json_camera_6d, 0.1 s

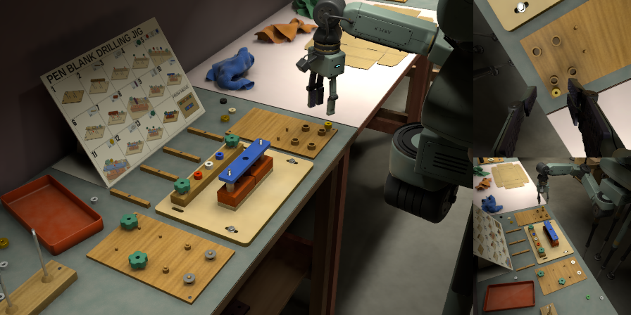R 222 -138 1473, 2 83 55, -53 -46 72, 48. Base. Camera 1668, -3 -83 -56
{"arm": {"position": [0.222, -0.138, 1.473], "rotation": [-0.848, 0.309, -0.431, -0.530, -0.456, 0.715], "gripper": 0.048}, "base": [0.000, 0.000, 0.000]}

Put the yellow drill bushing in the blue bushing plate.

{"arm": {"position": [0.241, -0.135, 1.500], "rotation": [-0.870, 0.292, -0.397, -0.492, -0.476, 0.729], "gripper": 0.048}, "base": [0.000, 0.000, 0.000]}
